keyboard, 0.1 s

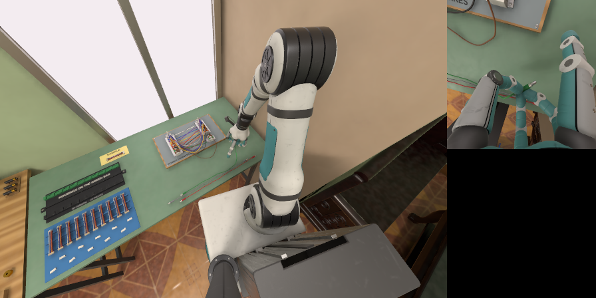R 71 742 499, -13 99 0, 98 13 -14, 3, tips 0 -9 132, 97 -31 142, 7 9 133, -6 7 133, -97 -32 140. Base. Camera 832, 0 85 52, 100 0 0

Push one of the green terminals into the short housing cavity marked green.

> a19 r1 w2 q8 j2 x3
